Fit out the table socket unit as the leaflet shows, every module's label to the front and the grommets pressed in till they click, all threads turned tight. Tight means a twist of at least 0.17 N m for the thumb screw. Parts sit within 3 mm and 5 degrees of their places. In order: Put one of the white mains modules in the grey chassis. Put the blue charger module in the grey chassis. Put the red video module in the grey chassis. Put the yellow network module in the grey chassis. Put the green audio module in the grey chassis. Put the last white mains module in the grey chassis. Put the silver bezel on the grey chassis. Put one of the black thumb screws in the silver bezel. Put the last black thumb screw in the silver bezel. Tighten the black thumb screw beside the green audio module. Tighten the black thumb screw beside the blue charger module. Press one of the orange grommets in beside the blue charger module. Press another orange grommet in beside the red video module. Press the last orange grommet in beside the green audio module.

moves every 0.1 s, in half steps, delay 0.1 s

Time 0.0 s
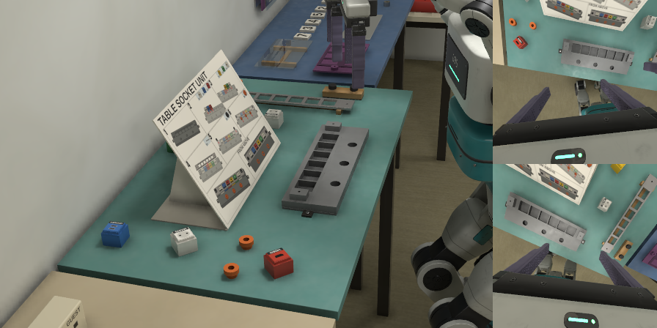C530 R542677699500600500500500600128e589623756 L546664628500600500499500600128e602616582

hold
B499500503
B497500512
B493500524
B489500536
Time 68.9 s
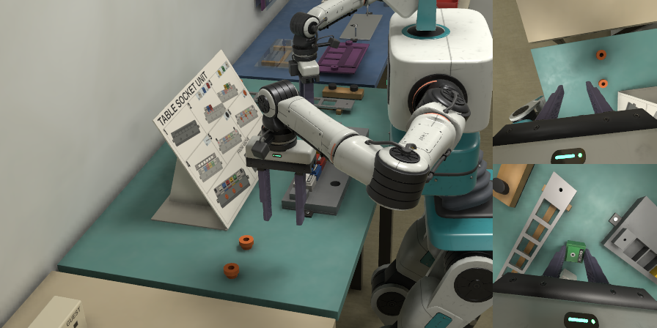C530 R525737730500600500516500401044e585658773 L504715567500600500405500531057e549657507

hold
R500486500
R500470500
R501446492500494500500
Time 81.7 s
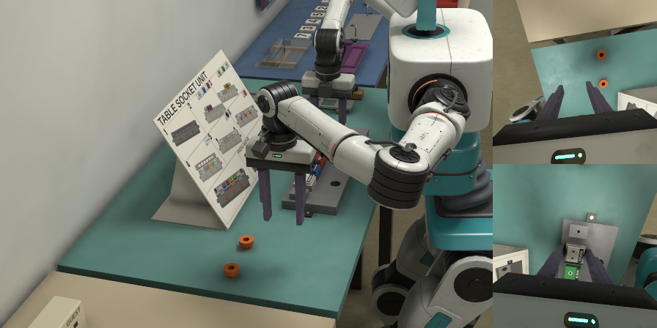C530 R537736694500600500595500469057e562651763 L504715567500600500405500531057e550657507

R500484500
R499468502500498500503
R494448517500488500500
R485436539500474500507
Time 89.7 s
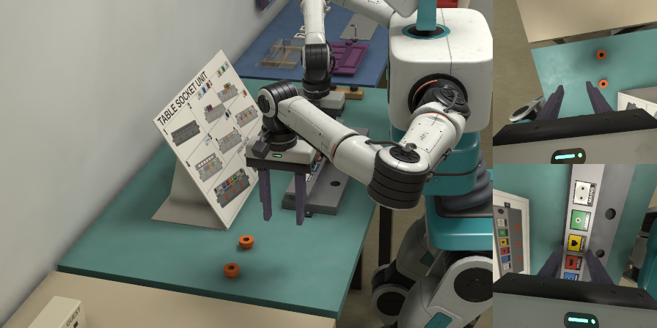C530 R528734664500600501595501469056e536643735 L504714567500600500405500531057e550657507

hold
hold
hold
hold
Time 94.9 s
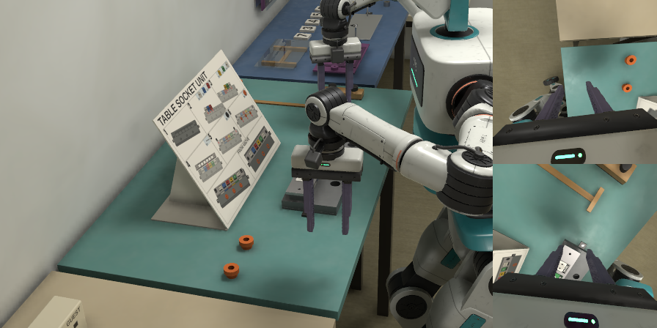C530 R544721720500600499599501511059e599660771 L525714556500600500402500522057e576657501

R506502624504482500496
R506502624503484499500
R504500624503484499497
R504502624503482499500
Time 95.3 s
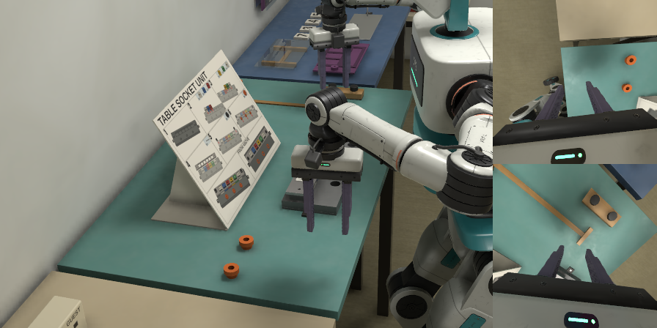C530 R545721743500600499598501522052e612668772 L525715556500600500402500522057e576657501

R505504622503482499500e526522495
R503508610503486499500
R502514591502488501500
R502524563504492501500
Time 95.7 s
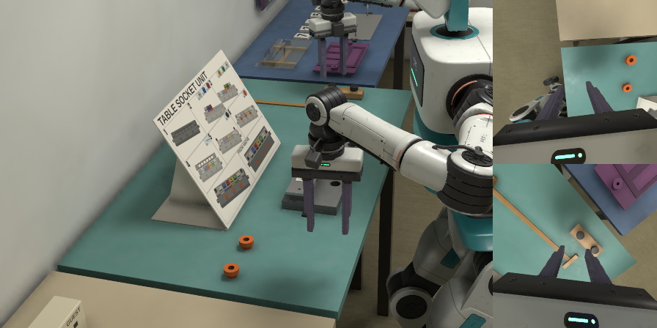C530 R547723768500600499594500533052e619672771 L525715556500600500402500522057e576657501

R499528536504494501500
R498522516
R498514506
hold
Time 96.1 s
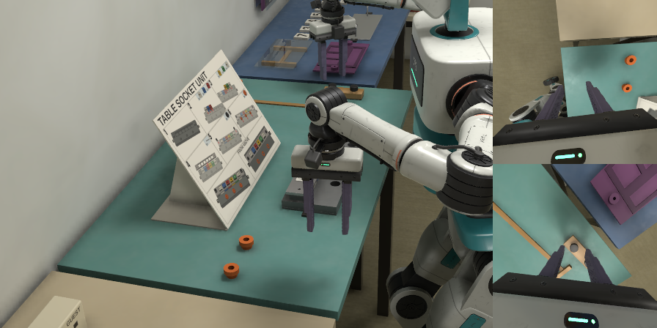C530 R547728774500600500593500537052e621673771 L525715556500600500402500522057e576657501

R500504500
hold
hold
hold
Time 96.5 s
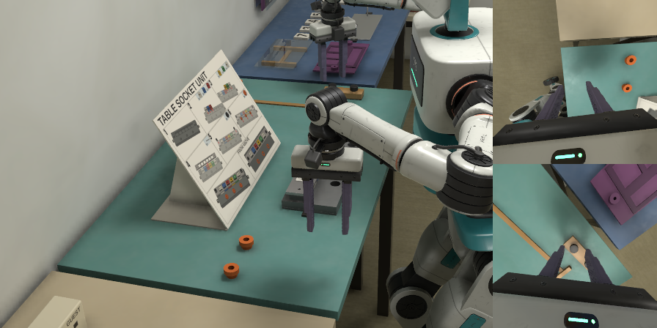C530 R547729774500600500593500537052e621673771 L525715556500600500402500522057e576657501

R499508497500496500500
R497516497500490500500
R496526499501488498500
R496532499500488500500
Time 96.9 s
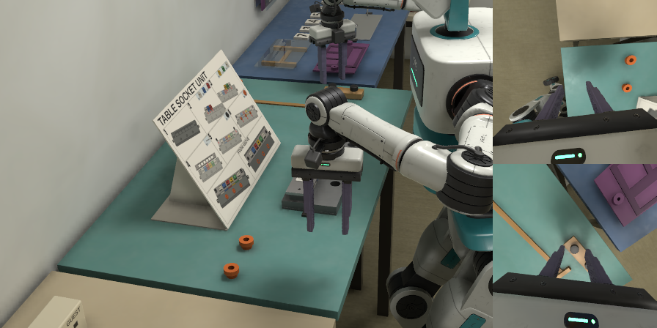C530 R547731774500600500591500541052e621673771 L525715556500600500402500522057e576657501

R498528499
R500518500500498500460
R500508500500500500460
R500502500500500500460
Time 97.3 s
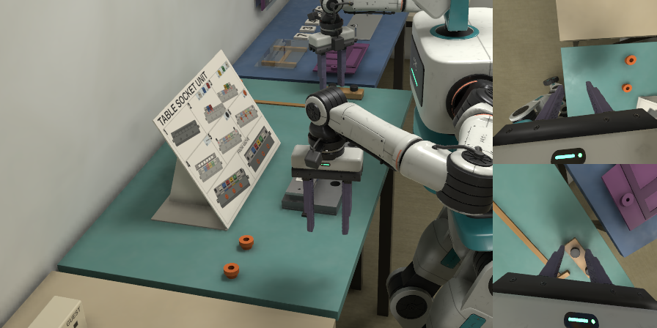C530 R546736774500600500589500545052e621672771 L525715556500600500402500522057e576657501

hold
hold
R500500500500500500469
hold
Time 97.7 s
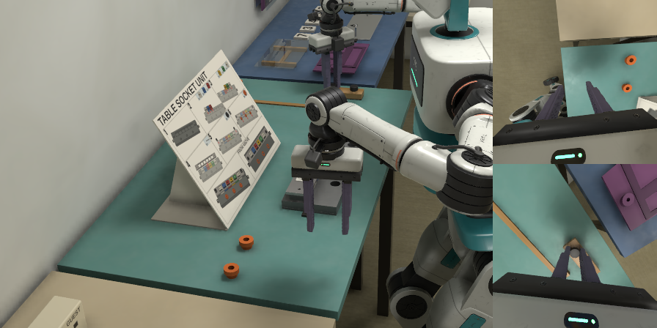C530 R546736774500600500589500545023e621673771 L525715556500600500402500522057e576657501

hold
hold
hold
R500484500
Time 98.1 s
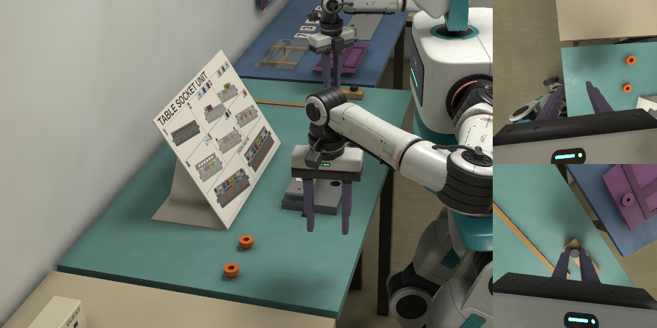C530 R546736774500600500589500545023e621673771 L525715556500600500402500522057e576657501

R501464498
R497440484500496500500e487500501
R492424465500490500500e480496503
R485432432500480500500e468484505
